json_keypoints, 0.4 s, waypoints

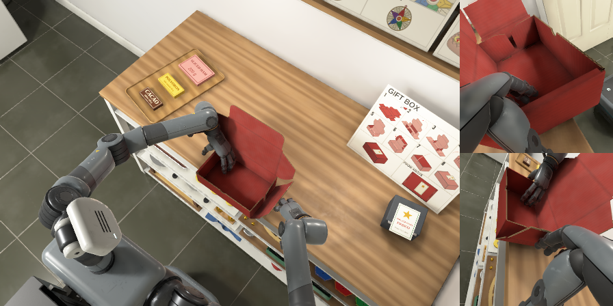R 502 -273 938, 0 0 -100, 56 83 0, 96, tips 18 -13 122, 29 106 124, 6 107 124, -18 107 121. L 586 98 849, -23 12 -96, 4 99 11, 96, tips 17 10 122, 29 -104 124, 6 -105 125, -18 -104 121. Base. Camera 57 -406 2245, 37 30 -88, 59 -81 -3
{"right": {"points": [501.5, -273.6, 1058.3, 469.7, -321.4, 938.0, 534.1, -224.9, 938.6], "thumb": [17.5, -12.9, 121.9], "index": [29.0, 105.8, 123.5], "middle": [5.6, 107.3, 124.5], "ring": [-18.0, 107.2, 121.0]}, "left": {"points": [614.5, 84.0, 965.1, 588.6, 155.8, 855.9, 584.2, 40.6, 842.8], "thumb": [17.1, 10.5, 122.3], "index": [28.9, -104.0, 124.1], "middle": [5.6, -105.1, 124.9], "ring": [-17.7, -104.1, 120.7]}, "base": [0.0, 0.0, 0.000]}

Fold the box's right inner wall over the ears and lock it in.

{"right": {"points": [518.7, -263.3, 1064.7, 494.2, -304.0, 944.6, 543.1, -221.5, 944.9], "thumb": [17.1, -0.1, 124.0], "index": [27.5, 87.7, 124.9], "middle": [5.6, 92.7, 124.5], "ring": [-16.7, 92.2, 121.1]}, "left": {"points": [622.4, 80.5, 946.2, 587.8, 158.2, 843.5, 582.2, 43.9, 824.5], "thumb": [16.6, 10.5, 122.5], "index": [29.3, -104.0, 123.9], "middle": [5.6, -104.4, 124.9], "ring": [-17.8, -103.9, 122.0]}, "base": [0.1, 0.0, 0.000]}
